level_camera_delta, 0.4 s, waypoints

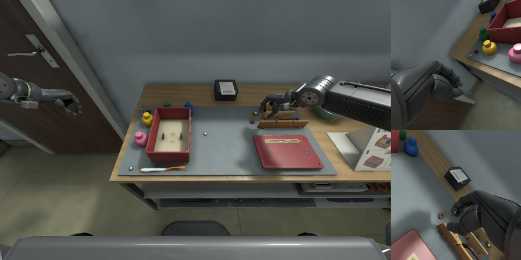R 300 423 421, -3 100 0, -30 -1 95, 22, tips 12 22 105, 20 57 105, 5 57 105, -8 34 56, -18 33 50. L -438 366 367, 0 100 0, -34 0 -94, 3, tips 12 -32 105, 20 -47 105, 6 -47 105, -8 -33 56, -18 -33 50. Base. Head 0 52. Camera 1310, 0 79 61, 100 0 0

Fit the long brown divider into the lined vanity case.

R595518514499534498500t500500500i500500500m500500500r500500500l500500500 L500500500500500500501t500499499i500501500m500500500r500500500l500500501 B500500500
